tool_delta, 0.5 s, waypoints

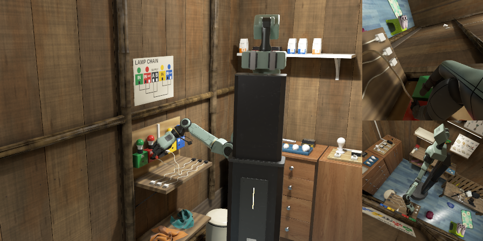R -154 700 2105, -56 75 36, -57 -3 -82, 14, tips 20 33 149, 20 80 150, 8 52 89, -13 49 80. Base. Camera 843, 0 22 97, 100 0 0

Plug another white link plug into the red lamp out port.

R517506465502523531499t500500500i499499500m500500501r500500500
